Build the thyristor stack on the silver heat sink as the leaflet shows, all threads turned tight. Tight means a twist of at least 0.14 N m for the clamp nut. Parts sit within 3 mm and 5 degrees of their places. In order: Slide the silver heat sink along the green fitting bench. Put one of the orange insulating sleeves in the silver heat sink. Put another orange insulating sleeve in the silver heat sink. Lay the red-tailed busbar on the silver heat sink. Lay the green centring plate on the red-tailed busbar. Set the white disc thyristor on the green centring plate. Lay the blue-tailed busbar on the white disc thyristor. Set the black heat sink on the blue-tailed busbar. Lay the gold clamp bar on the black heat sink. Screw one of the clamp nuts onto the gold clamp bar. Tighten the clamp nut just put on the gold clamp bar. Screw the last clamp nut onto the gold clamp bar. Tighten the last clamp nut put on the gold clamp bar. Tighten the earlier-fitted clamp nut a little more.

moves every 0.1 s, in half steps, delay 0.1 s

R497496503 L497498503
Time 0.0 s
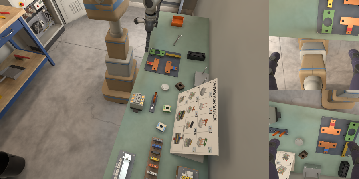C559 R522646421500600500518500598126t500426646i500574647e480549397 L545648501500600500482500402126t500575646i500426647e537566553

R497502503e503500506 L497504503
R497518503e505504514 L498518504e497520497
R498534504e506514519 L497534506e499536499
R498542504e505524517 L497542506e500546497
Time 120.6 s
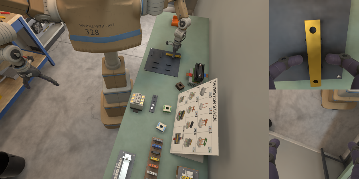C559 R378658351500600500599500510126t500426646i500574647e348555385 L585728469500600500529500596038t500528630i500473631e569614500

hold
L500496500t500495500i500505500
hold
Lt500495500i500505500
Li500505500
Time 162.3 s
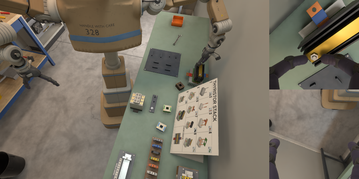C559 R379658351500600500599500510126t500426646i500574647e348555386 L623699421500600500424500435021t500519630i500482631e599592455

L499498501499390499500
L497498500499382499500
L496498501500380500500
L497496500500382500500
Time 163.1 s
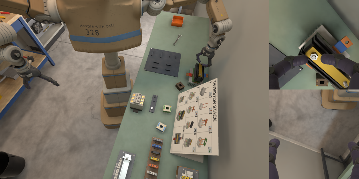C559 R379658351500600500599500510126t500426646i500574647e348555386 L623699420500600500568500427021t500519630i500482631e599594457

L497498500501384499500
L497498500500382500500
L499496501499384499500e500510506
L500496503499384499500
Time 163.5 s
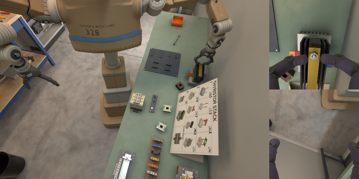C559 R379658351500600500599500510126t500426646i500574647e348555386 L623699420500600500600500501021t500519630i500482631e599595457

L499496501500382500500
L497498503500382500500
L499496501500384500500
L500496503500382500500
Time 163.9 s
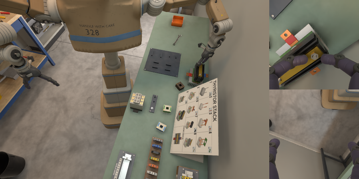C559 R379658351500600500599500510126t500426646i500574647e348555386 L623699420500600500574500568021t500519630i500482631e599596458

L499496501500382500500
L497498503500390500500e500512500
L497498503500428500500
L499496501499472499500
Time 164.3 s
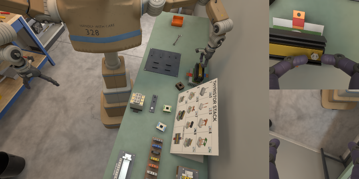C559 R379658351500600500599500510126t500426646i500574647e348555386 L623699420500600500500500600021t500519630i500482631e599598458

hold
L499496501500500500500
hold
hold
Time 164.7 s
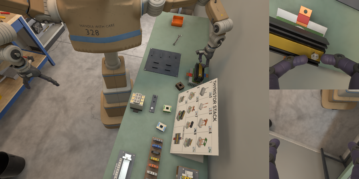C559 R379658351500600500599500510126t500426646i500574647e348555386 L623699420500600500488500599021t500519630i500482631e599598458

Lt500494500i500505500
hold
Lt500495500i500505500
Lt500497500i500505500
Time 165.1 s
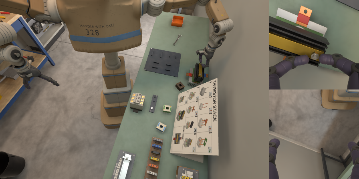C559 R379658351500600500599500510126t500426646i500574647e348555386 L623699420500600500488500599012t500514630i500485631e599598458

Lt500502500i500505500
Li500505500
Li500505500
Lt500498499i500502499
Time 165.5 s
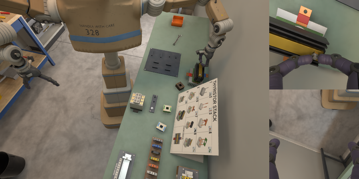C559 R379658351500600500599500510126t500426646i500574647e348555386 L623699420500600500488500599009t500515630i500490631e599598458

Lt500494497i500506495
Lt500491496i500511492
Lt500490494i500515489
L497496503i500516489
L497496503500508500500t500489494i500517489
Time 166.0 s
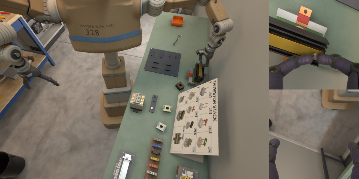C559 R379658351500600500599500510126t500426646i500574647e348555386 L623699420500600500488500599007t500514630i500490631e599598458

L497496503500546500500
L496496501500588500500
L496498501500612500500
L496498501500616500500
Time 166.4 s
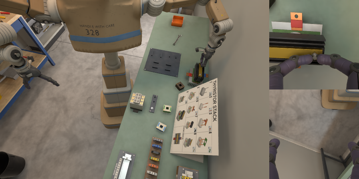C559 R379658351500600500599500510126t500426646i500574647e348555386 L623699420500600500529500596007t500513630i500490632e599597458

L496498501500618500500
L496498501500616500500e501500501
L496498501500616500500
L497498503499616501500
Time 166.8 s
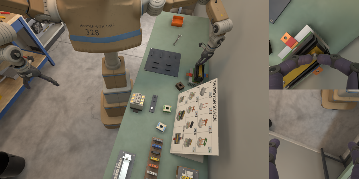C559 R379658351500600500599500510126t500426646i500574647e348555386 L623699420500600500591500542007t500513630i500490632e599596457

L497498503500616500500
L497498503500618500500
L497498503500618500500
L499498501500616500500
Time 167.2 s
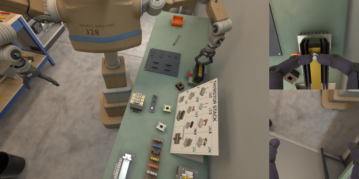C559 R379658351500600500599500510126t500426646i500574647e348555385 L622699421500600500592500461007t500513630i500490632e599595457

L499498501500618500500
L499498501500618500500e500500500
L499498501500618500500
L499498501500618500500
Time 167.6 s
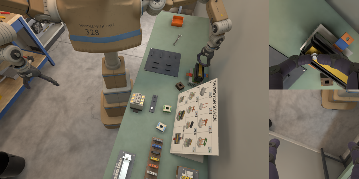C559 R379658351500600500599500510126t500426646i500574647e348555386 L622699421500600500523500403007t500513630i500489632e599594456

L499498501499618501500
L499498501499612501500t500492496i500514492
L499498501500570500500t500497499i500505498
L497498500500528500500t500501500i500499500
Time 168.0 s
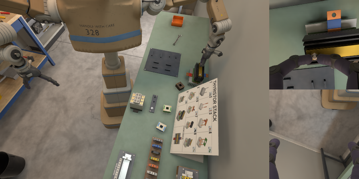C559 R379658351500600500599500510126t500426646i500574647e348555386 L623699421500600500454500411007t500513630i500489632e599592455

Lt500504500i500497500
Lt500506500i500495500
Li500491499
Li500494499
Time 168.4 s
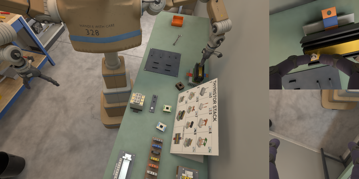C559 R379658351500600500599500510126t500426646i500574647e348555386 L623699421500600500452500412015t500517630i500486632e599592455

Li500497499
hold
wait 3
L497492503
L497486503
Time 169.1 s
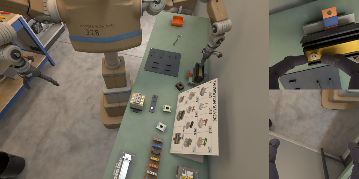C559 R379658351500600500599500510126t500426646i500574647e348555386 L622699421500600500452500412021t500519630i500481631e599592455

L497478503
L497472503t500501500
L492466497
L485464492500496500500
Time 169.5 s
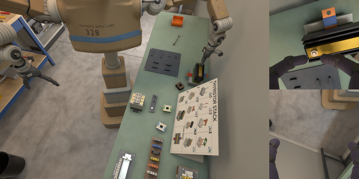C559 R379658351500600500599500510126t500426646i500574647e348555386 L622696421500600500452500412021t500519630i500481631e599590457

L474466481500490500500e498498507
L460472472500486500500e500504503
L445480458500482500500e505514493
L434488452500478500500
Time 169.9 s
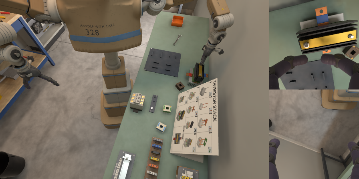C559 R379658351500600500599500510126t500426646i500574647e348555386 L616689416500600500459500409022t500520630i500481631e598590458

L423496440500474500500
L416504436500470500500
L411508433500468500500
L412508434500470500500
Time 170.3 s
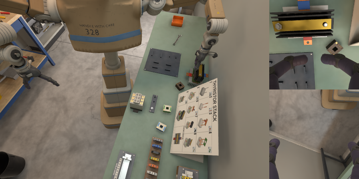C559 R379658351500600500599500510126t500426646i500574647e348555385 L600689403501600500477500403022t500520630i500481631e601597449

L413508436500470500500
L415506434500470500500
L417508437500470500500
L420508440500472500500e486534409
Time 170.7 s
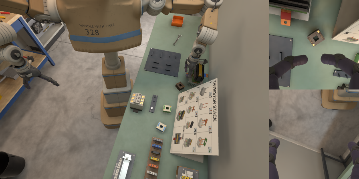C559 R379658351500600500599500510126t500426646i500574647e348555386 L583691389501600500498500400022t500520630i500481631e601608433

L417508440500472500500e481512403
L419504436500470500500e471502396
L413506436500468500500e463504395
L412508434500470500500e452496392
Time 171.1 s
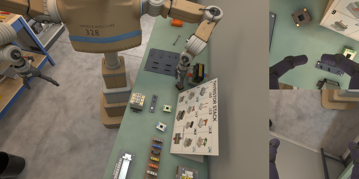C559 R379658351500600500599500510126t500426646i500574647e348555386 L566693376501600500519500402022t500520630i500481631e595610412

L412508434500470500500e443490395
L413508433500468500500e436482401
L413510436499468501500e428478408
L417512437497470500500e421474412
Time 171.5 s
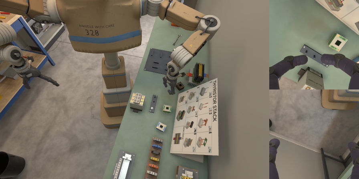C559 R378658351500600500599500510126t500426646i500574647e348555385 L548695362501600501540501408022t500520630i500481631e582606392

L427518445497474500500e424488426
L438524454500478500500
L453532464499484501500
L467544476499488501500
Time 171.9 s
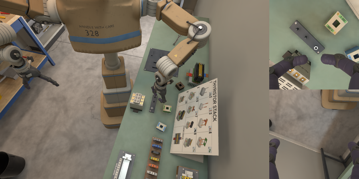C559 R378658351500600500599500510126t500426646i500574647e348555386 L535699351501600501554500416022t500520630i500481631e571605381

L479552486499492501500
L490556495
L499550501
L501540501
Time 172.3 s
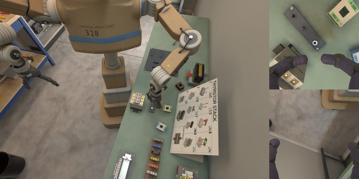C559 R378658351500600500599500510126t500426646i500574647e348555386 L530710347500600501559501420022t500520630i500481631e563613377

L501528501
L500518503
L501508504
hold
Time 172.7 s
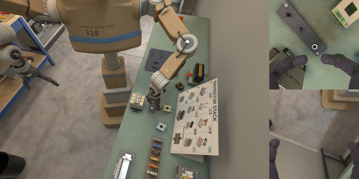C559 R378658351500600500599500510126t500426646i500574647e348555386 L530717347500600501559500420022t500520630i500481631e562617378

hold
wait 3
L503498503
hold
hold
